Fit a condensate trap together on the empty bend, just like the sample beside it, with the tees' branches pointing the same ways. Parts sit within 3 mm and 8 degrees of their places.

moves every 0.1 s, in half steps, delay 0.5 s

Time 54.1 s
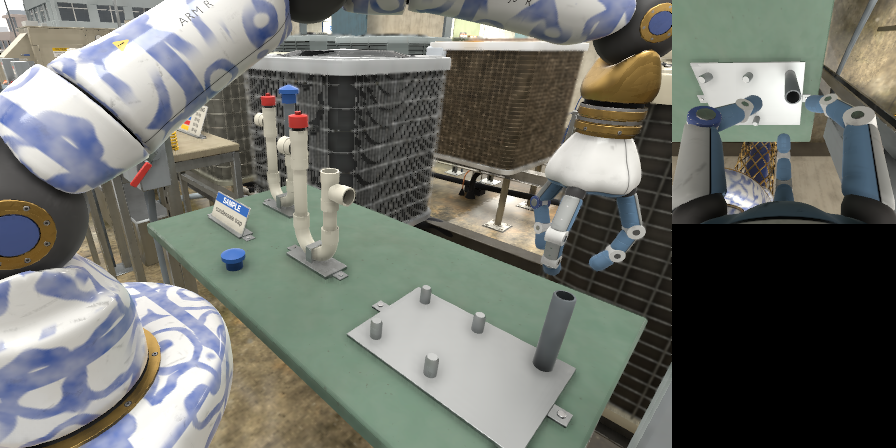C525 R571556349499600500521500402056t500464646i531518646m468518646e492481358

hold
hold
R497512501t500503500i497498500m503499500
R496528503t500504500i496498500m504498500
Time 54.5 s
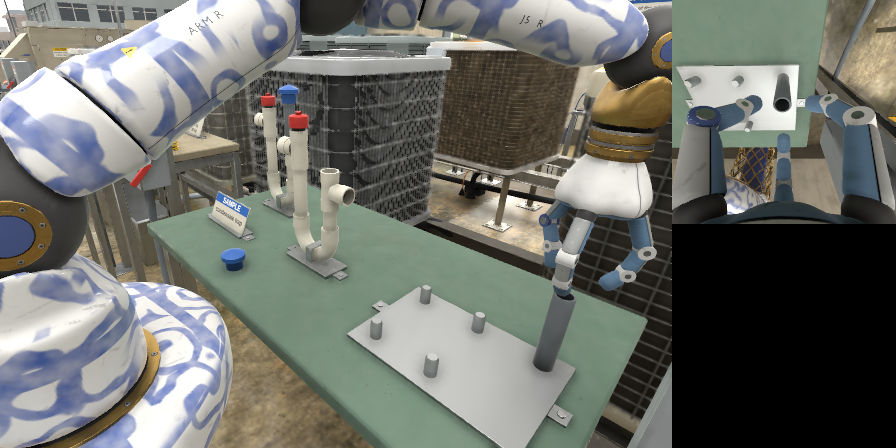C525 R573560347500600500521500402056t500464646i531518646m468518646e494483357

R496540503t500504500
R499544502t500504500i496498500m504498500
R498540499t500504500i496498500m504498500
R498532499t500504500i496498500
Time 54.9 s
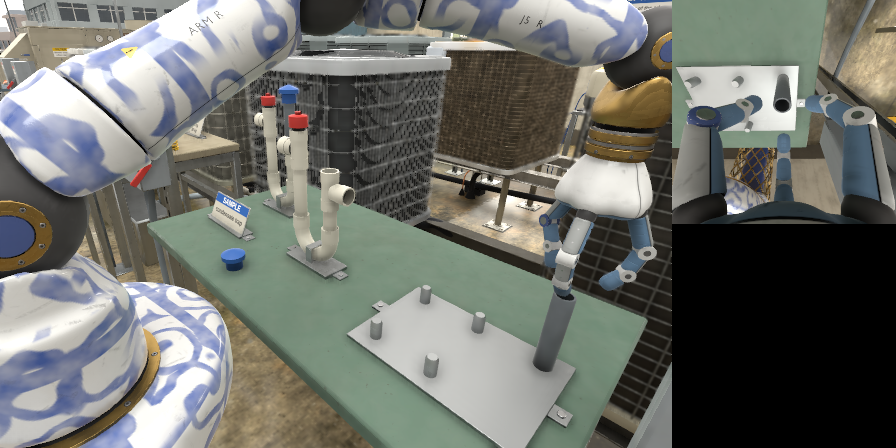C525 R573560348500600500521500402056t500464646i531518646m468518646e494483357

R500520500t500504500i496498500m503498500
R500510500t500504500i496498500m503498500
R500504500t500504500i496498500m503498500
Rt500504500i496498500m503498500
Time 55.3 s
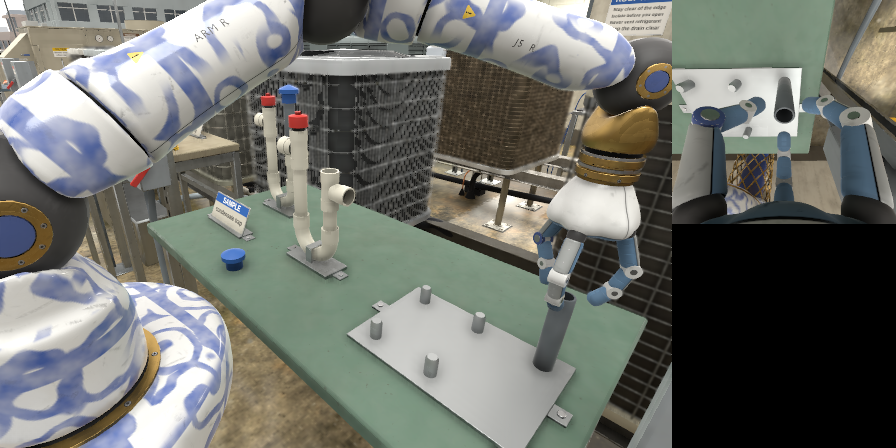C525 R573568348500600500521500402048t500468646i527516646m472516646e495486358

Rt500504500i496498500m503498500
Rt500504500i496498500m503498500
Rt500504500i496498500m503498500
R500496500t500504500i496497500m503498500
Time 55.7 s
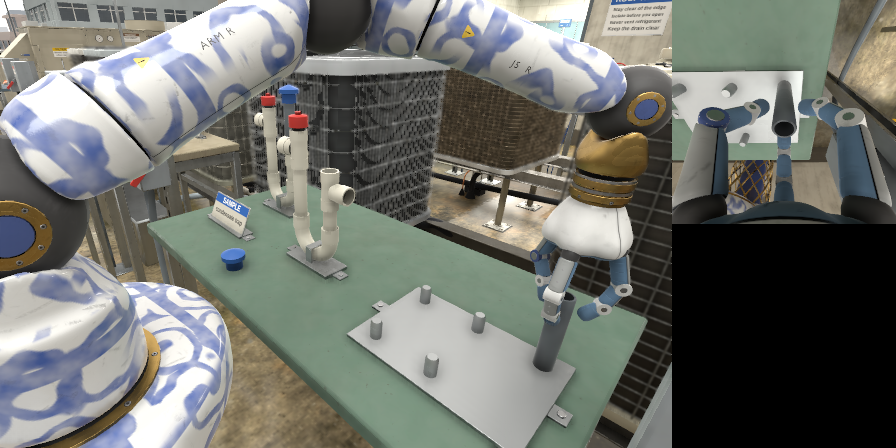C525 R573573348500600500521500402038t500473646i523513646m476514646e495487359

R500486500t500504500i496497500m504498500
R500472500t500499500i500499500
R500454500t500503498i495497497m504498498
R496440503t500509496i487493493m511493494e488480498
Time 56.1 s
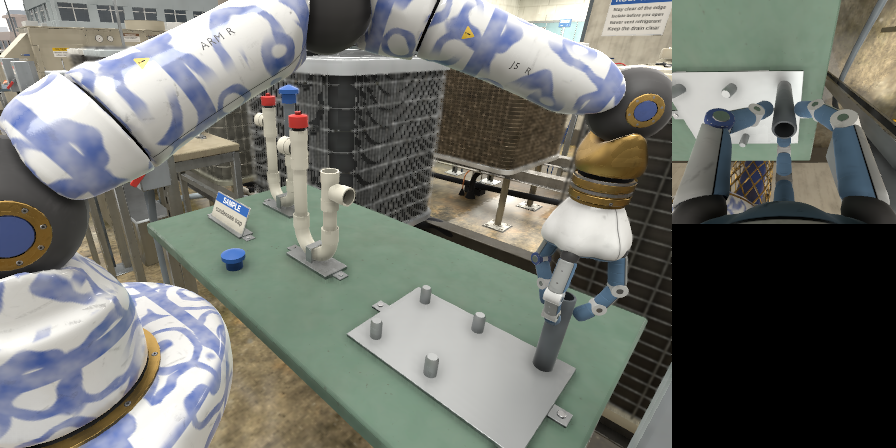C525 R573573348500600500521500402029t500478646i518511646m479512646e495488359

R480436517t500515494i482490490m516491491
R461438532t500511496i486493493m512493494
R443440545i487493493
R428444555t500511495i486492492m513492493
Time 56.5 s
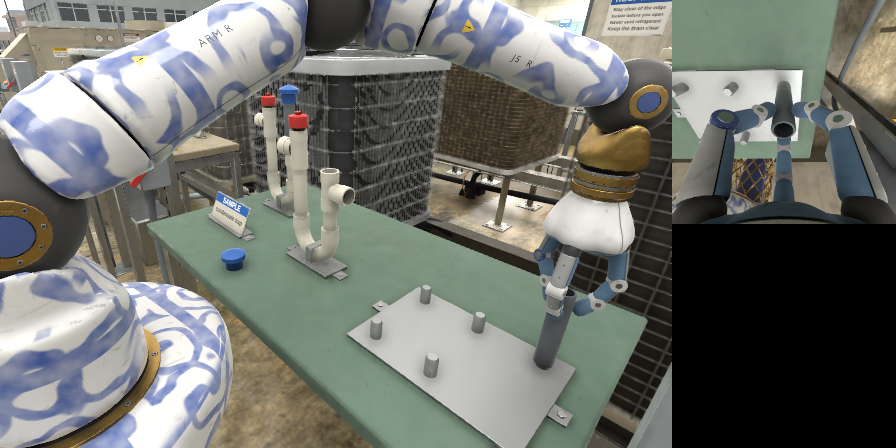C525 R573570348500600500521500402024t500480647i516510647m481511647e495486358

R422448563t500512494i484491491m515491492
R419450564t500514493i482490490m517489490e419462521
R420452562t500515493i482489489m518489490
R419454564
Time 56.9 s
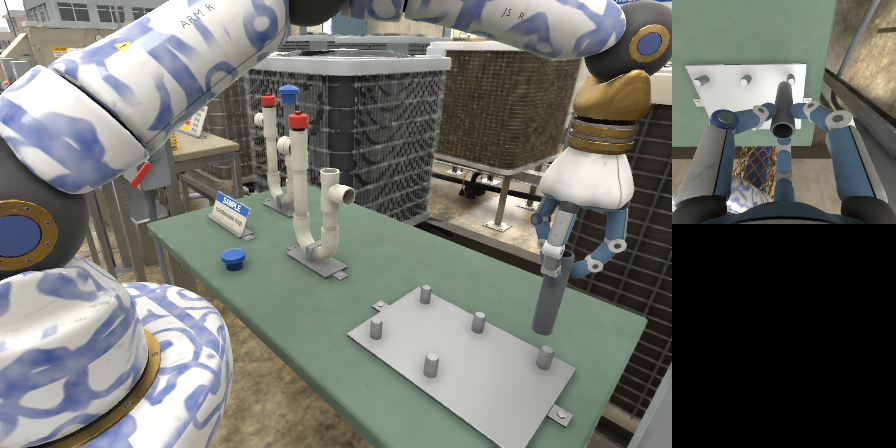C525 R569557351500600500521500402021t500482646i515509646m483510646e489480359

R422454563
R421452565
R419452564
R419454564e434482497
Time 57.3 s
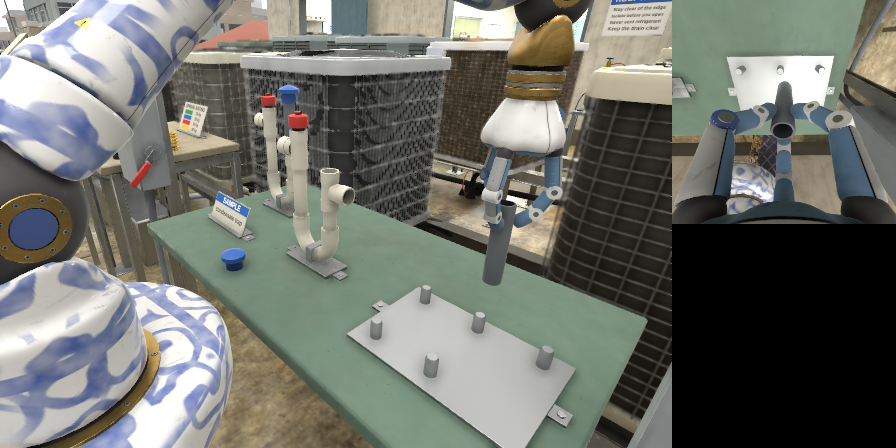C525 R553546364501600500521500402021t500482646i515509646m483510646e472470364

R422454563e439488500
R422454563
R420454562
R420456562
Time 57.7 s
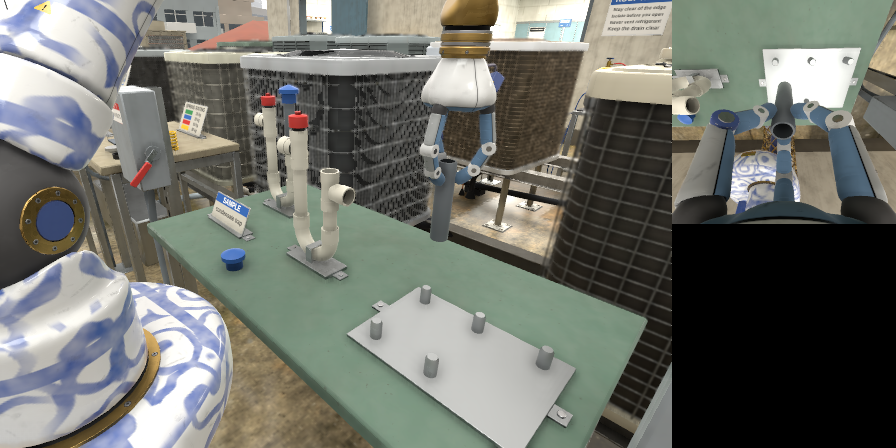C525 R536536378501600500521500402020t500482646i515509646m483510646e456463364

R419460564
R421464565
R435482552
R454500537
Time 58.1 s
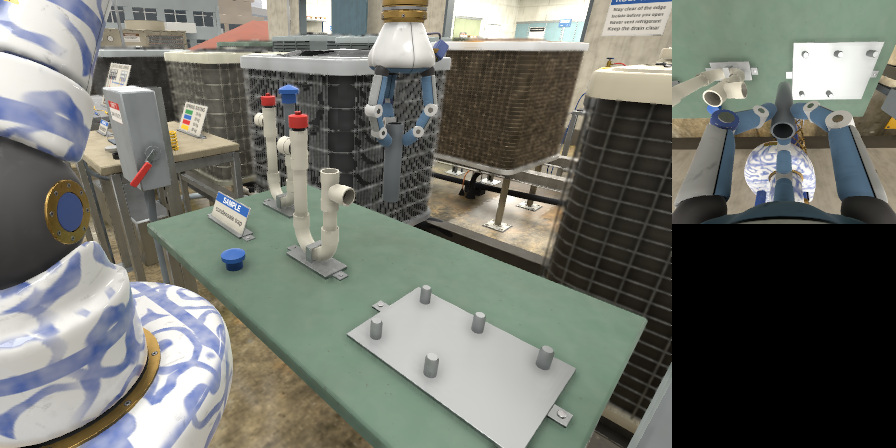C525 R519526392500600500521500402020t500482646i515509646m483510646e442459363

R475504521500500500500
R492502507t500512494i484492491m514490492
Rt500510495i487494493m511492494
hold
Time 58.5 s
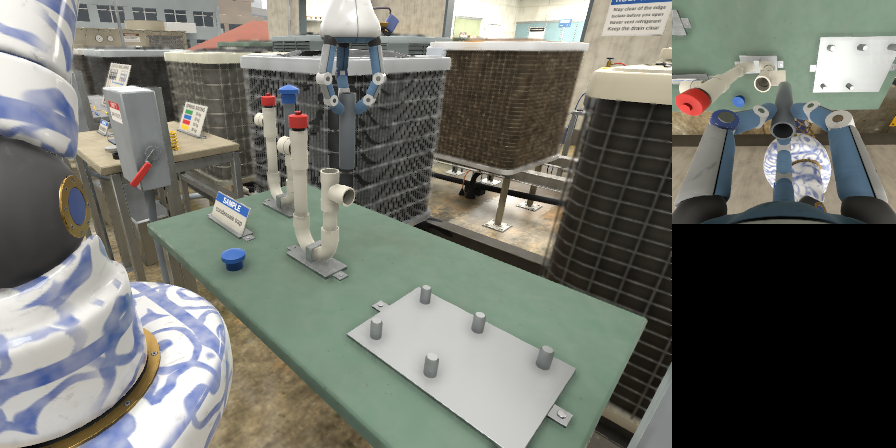C525 R501517406500600500521500402020t500482646i515509646m483510646e433458362

hold
R505502503501500503500
R510506507
R510510507501500503500
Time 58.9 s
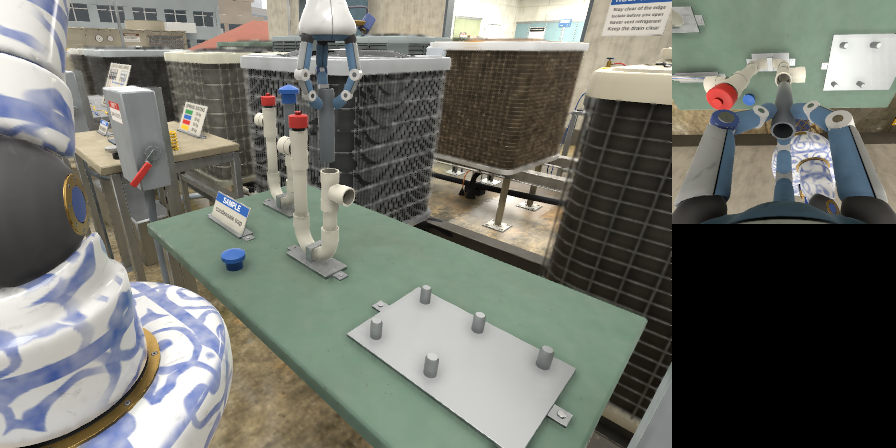C525 R495517411501600500521500402020t500482646i515509646m483510646e429458362

R506512505501500503500
R504512502
R502514501e496508507
R500518500
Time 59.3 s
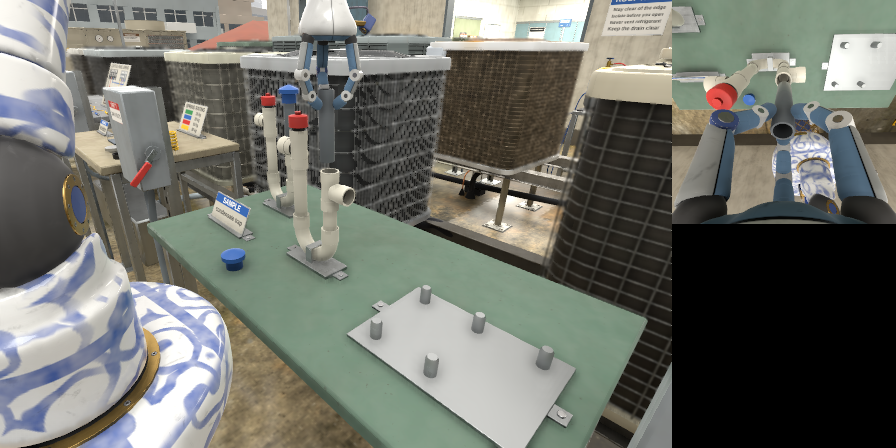C525 R495517411500600500521500402021t500482646i515509646m482510646e430458363

R500520500
R501522498i488492494
R501524498
R501524498
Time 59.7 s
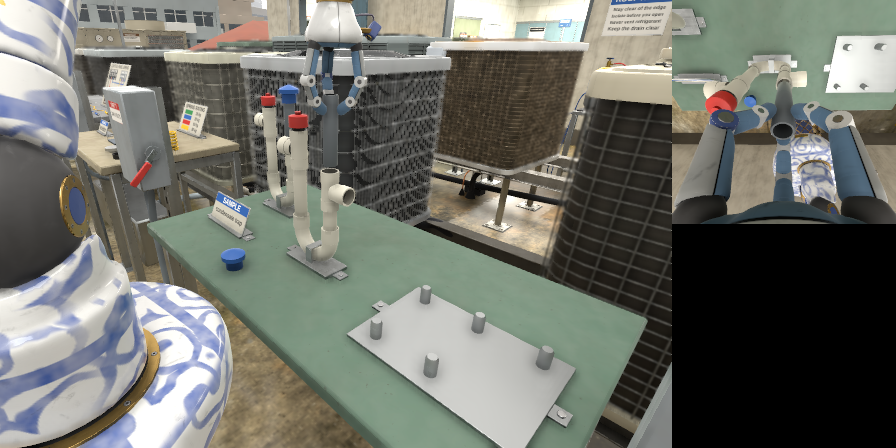C525 R497520412498600501521501402021t500482646i514509646m482510646e432460364

R500520500
R500512500
Rt500511495i486492492m513492493
Rt500512494i485491491m515491492
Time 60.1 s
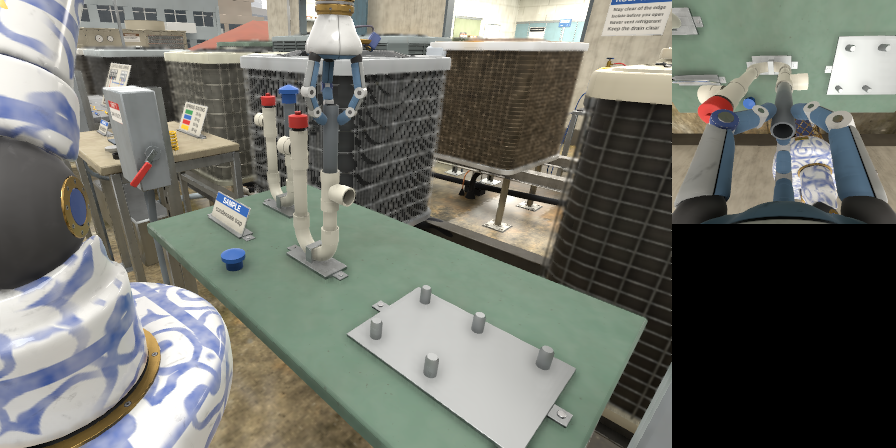C525 R497524412498600501521501402021t500482646i515509646m482510646e431461366

Rt500514493i483490490m517490491
Rt500511495i486492493m513492493
Rt500504499i495497498m505497498
Rt500499500i501500500m499500500
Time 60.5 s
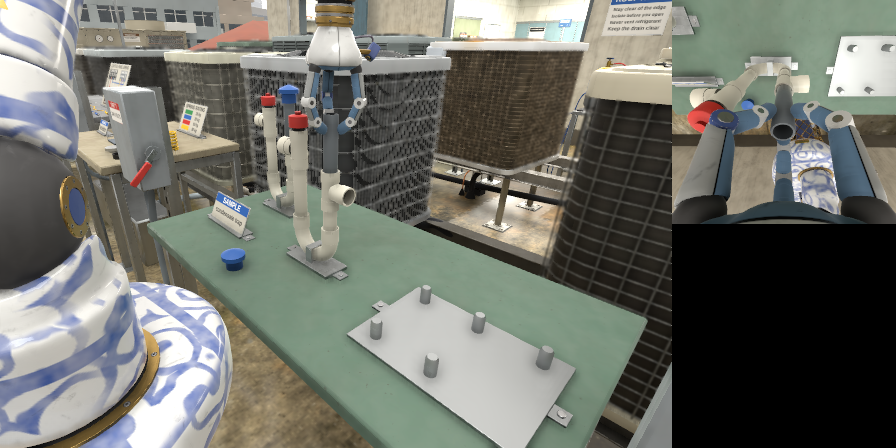C525 R497527412498600501521501402021t500482646i515509646m483510645e431461366

R500504500t500498500i501501500m499501500
R500502500t500498500i502501500m499501500
R500498500t500498500i502501500m499501500
R500494500t500494500i507504500m495503500
R500484500t500488501i512506501m490506501
R500470500t500484501i516509501m485509501
R500452500t500482501i517510501m483510501
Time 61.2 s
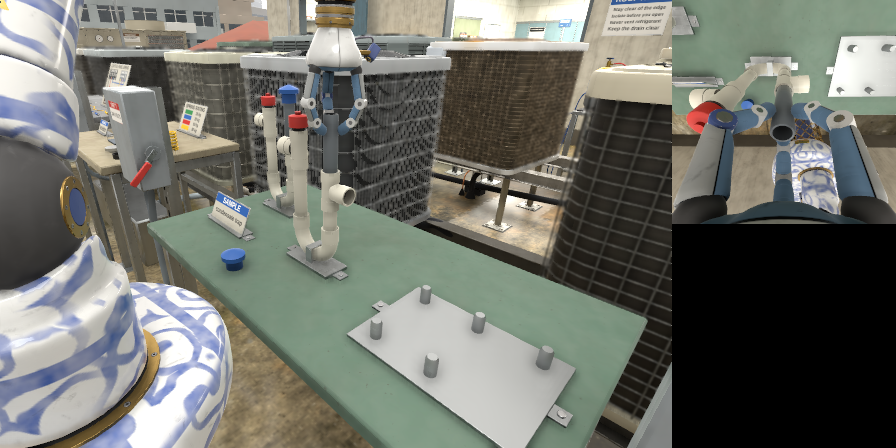C525 R497528412498600501521501402024t500480646i516509646m481510646e431462366

R498442499t500484500i515509500m486509500
R484462487500498500500m492505500
R467494476500496500500
R450532462500496500500e451480463
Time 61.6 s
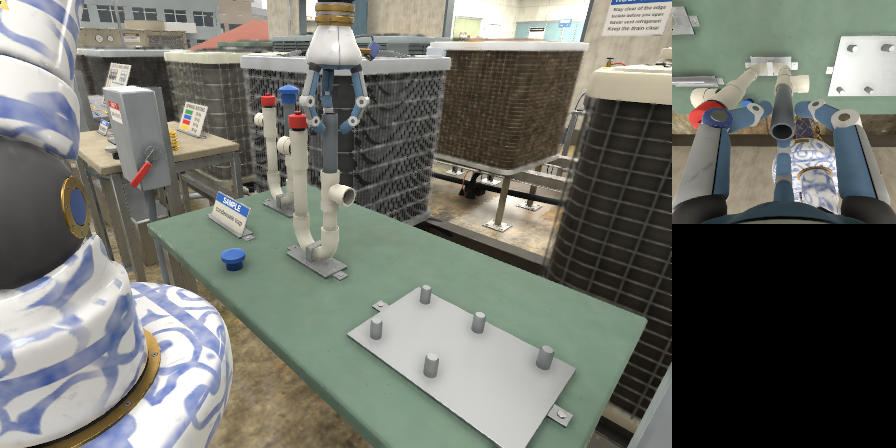C525 R497526412498600501521501402035t500474646i521513646m477513646e431461366

R438562454500496500500
R435576452498494499500
R435576452498494499500
R435578455498494499500
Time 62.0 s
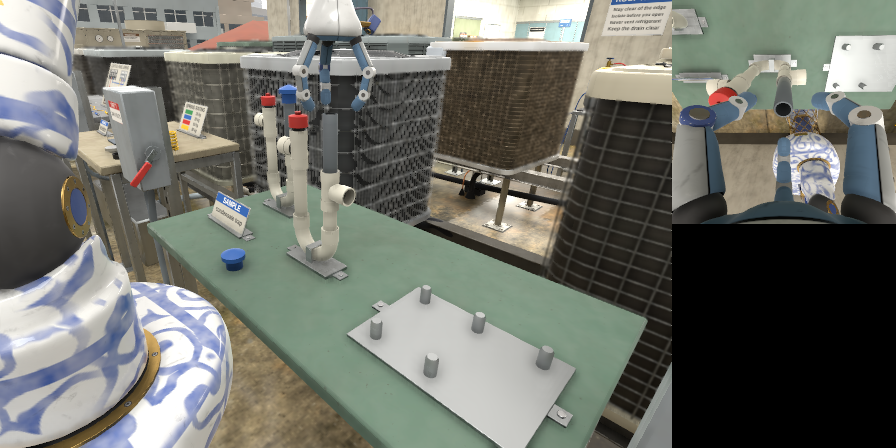C525 R496517411498600501521501402075t500454647i539523647m460523647e431459363

R434580459498494499500
R433582465498494499500
R430584475500494500500
R432584492500494500500
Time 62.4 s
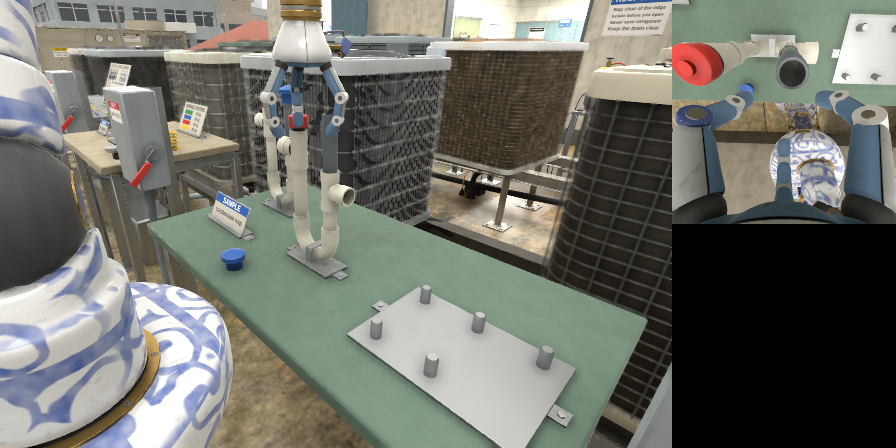C525 R483528402498600501525501403078t500453647i541524647m460523647e420454353

R434584513498494499500
R444576543498494499500
R453568568500494500500e472550562
R463562584502496501500e477558569
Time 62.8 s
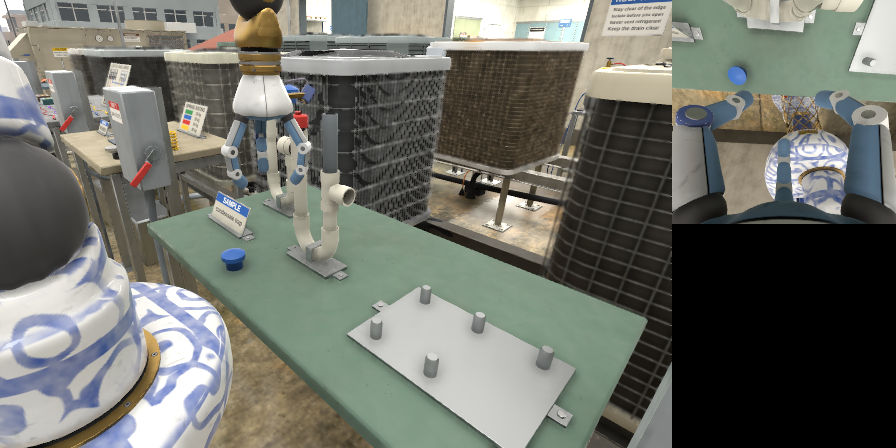C525 R469546394499600500529501404078t500453647i541524647m460523647e412452346

R469562585502496501500e485560569
R478562563502496501500
R487558538502496501500
R495534518
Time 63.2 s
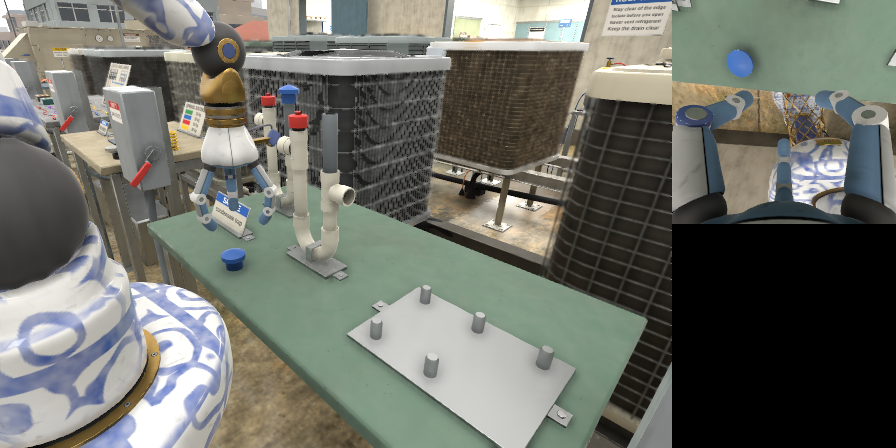C525 R455564397500600499533499406078t500453647i541524647m460523647e405457350

hold
hold
R500498500
hold
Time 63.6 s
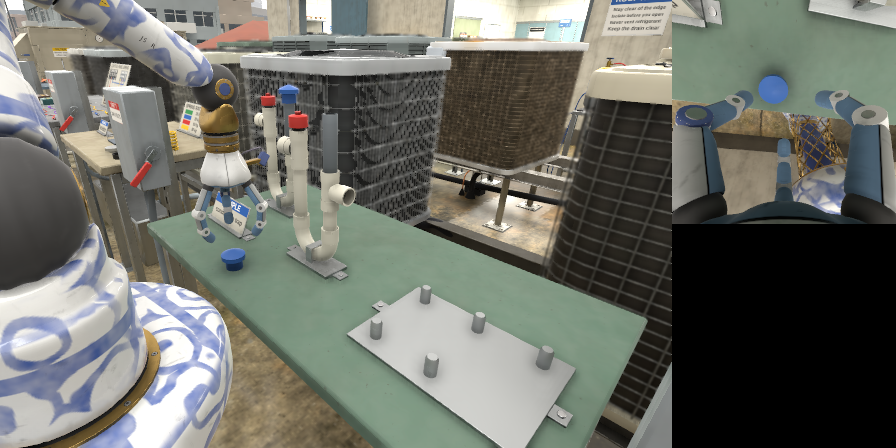C525 R448577413500600498537499407078t500453647i541524647m460523647e401470364

R500500500
hold
R499500502
hold
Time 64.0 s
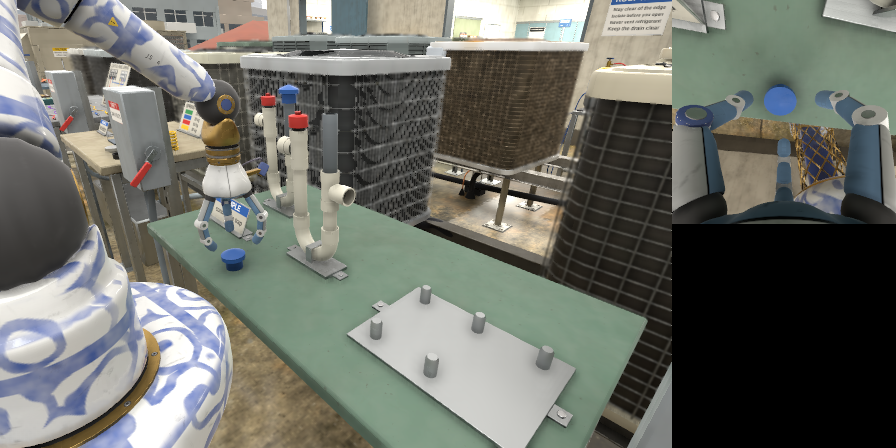C525 R448582415500600499538499407078t500453647i541524647m460523647e401473367

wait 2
R500510500t500505500i496497500m504497500
R497524501
R496534503t500505500i496497500m504497500
R496536503t500505500i496498500m505498500
R498532499t500505500i496498500m505498500
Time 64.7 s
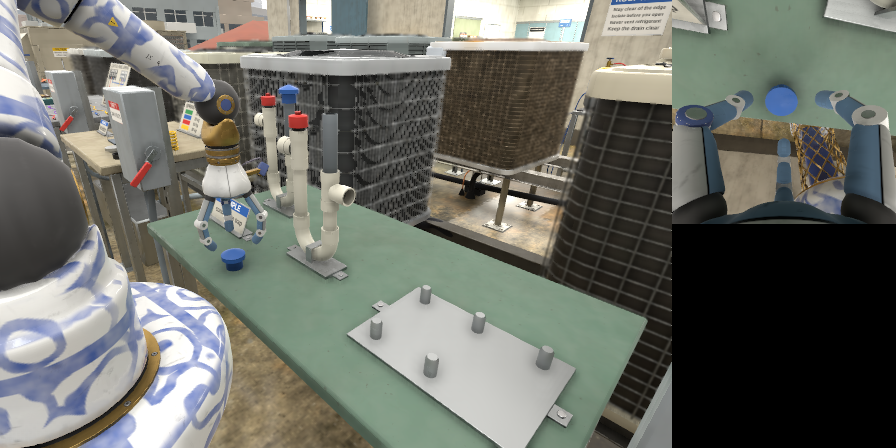C525 R448582415500600499537500407078t500453647i541524647m460523647e401473367

R500526500t500505500i496498500m505498500
R501518498t500505500i496498500m504497500
R500508500t500505500i496498500m504497500
R500502500t500505500i496498500m504497500
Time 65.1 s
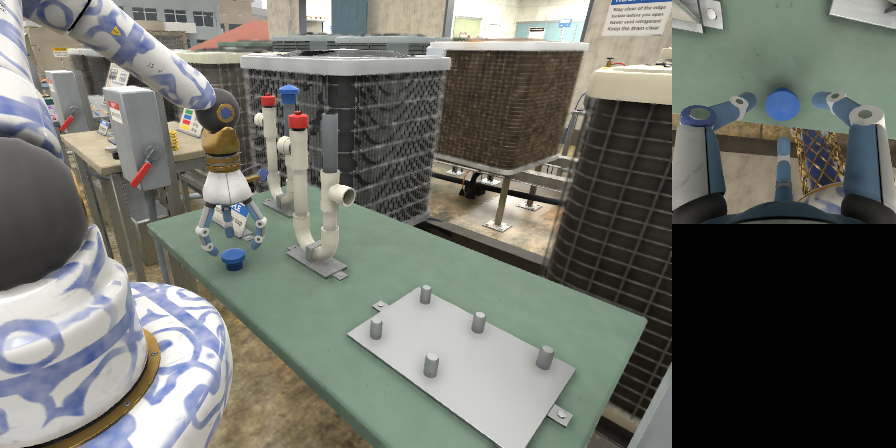C525 R447586415500600499537499407070t500457647i538522647m463521647e401475369

Rt500505500i496497500m505498500
Rt500505500i496497500m505498500
Rt500505500i496497500m505498500
Rt500502500i496498500m505497500
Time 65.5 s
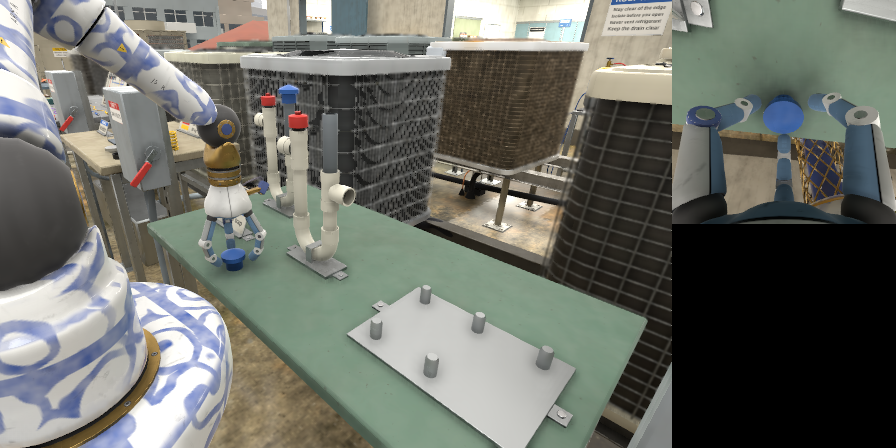C525 R447592415500600499538499407059t500463647i534519647m468519647e402478372

R500498500t500499500i496498500m500499500
R500486500t500505499i495498499m505496498
R500472500t500514495i485492494m516490493
R500454500t500522491i477487488m526485487e493480478
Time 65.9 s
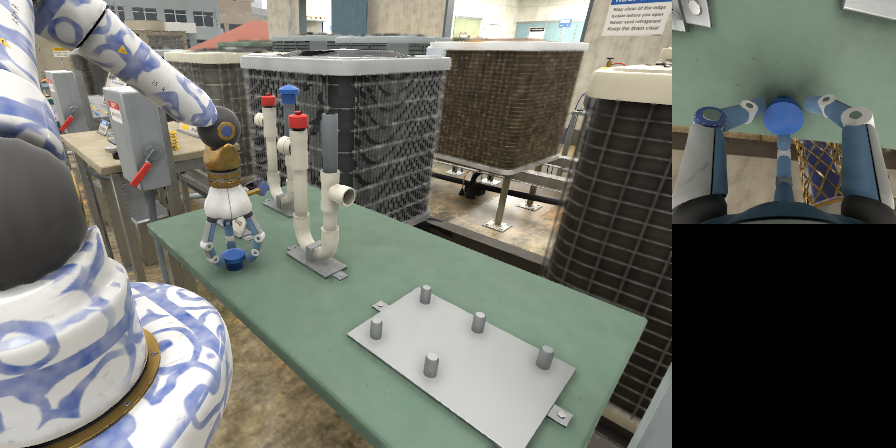C525 R447593415500600499538500407048t500469647i529517647m473516647e402478372

R500438500t500523490i474485486m528484485e492474471
R502420501e494464463
R504406500m527483485
R507398499
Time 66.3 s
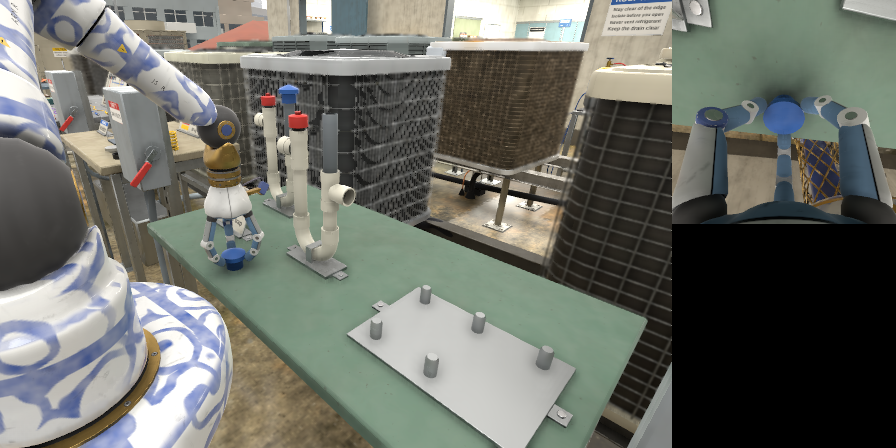C525 R447592416500600500537500407045t500469647i526515647m474515647e402478372

R510394498
R514394498
R521394499e513468466
R528398499e517474475
